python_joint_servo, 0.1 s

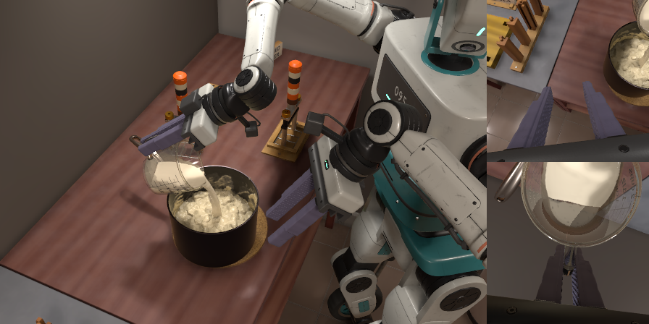R joints 117 11 -111 93 -119 80 -79, 633 -64 282, 79 -21 -58, 26 97 0, 12. L joints 126 60 -95 133 -90 82 64, 434 197 303, 56 -9 -83, -17 -99 0, 44. Torso joints 394. Base. Camera 587 686 941, -14 -71 -69, -98 19 0
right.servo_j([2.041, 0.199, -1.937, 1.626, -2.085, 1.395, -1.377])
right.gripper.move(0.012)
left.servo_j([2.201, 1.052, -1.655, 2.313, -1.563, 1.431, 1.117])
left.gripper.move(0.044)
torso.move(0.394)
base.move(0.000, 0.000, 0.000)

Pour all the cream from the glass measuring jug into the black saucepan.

right.servo_j([2.053, 0.198, -1.956, 1.694, -2.148, 1.419, -1.303])
right.gripper.move(0.000)
left.servo_j([2.202, 1.052, -1.654, 2.315, -1.563, 1.432, 1.119])
